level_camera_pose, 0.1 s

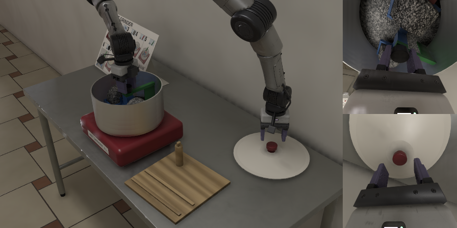R 325 892 1196, 0 100 0, -99 1 13, 62. L -198 753 1344, 0 100 0, 61 0 80, 39. Base. Camera 987, -2 55 84, 100 4 0
R581723549500600500401501513062 L451688586500600500561500580039 B500500500

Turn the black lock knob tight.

L451688587500600500562500579049
